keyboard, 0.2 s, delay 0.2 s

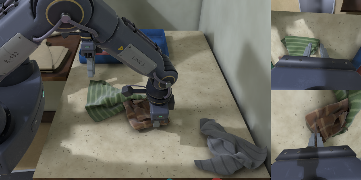R 64 587 641, 0 97 24, -5 -24 97, 6. L -164 562 882, 0 96 -30, 0 30 96, 28. Base. Camera 611, 0 59 81, 100 0 0

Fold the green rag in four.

R> x1 L> r1
